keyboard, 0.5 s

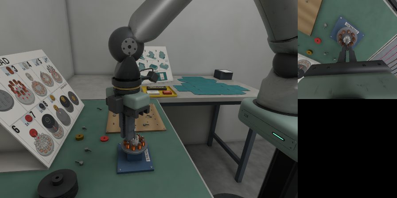R -48 243 376, 0 100 0, 75 0 -66, 9. Base. Camera 1133, 1 35 94, 100 -4 0

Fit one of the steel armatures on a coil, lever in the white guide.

> d1 f4 e1 x2
